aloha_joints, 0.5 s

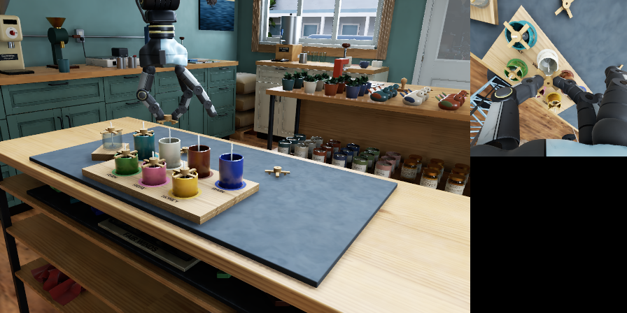R joints 55 65 84 119 107 -75 -74, 621 9 176, 2 -3 -100, 70 -72 4, 16, tips 0 -21 175, 30 109 169, 0 18 178, -30 109 169. Torso joints 575. Camera -6 -642 365, 77 54 -32, 58 -81 3
[0.958, 1.142, 1.470, 2.078, 1.873, -1.303, -1.283, 0.10, 0.000, -0.021, 0.175, 0.030, 0.109, 0.169, 0.000, 0.018, 0.178, -0.030, 0.109, 0.169, 0.575]

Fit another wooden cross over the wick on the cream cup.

[0.925, 1.175, 1.412, 2.077, 1.812, -1.266, -1.277, 0.00, 0.000, -0.019, 0.175, 0.030, 0.109, 0.169, 0.000, 0.013, 0.176, -0.030, 0.109, 0.169, 0.575]
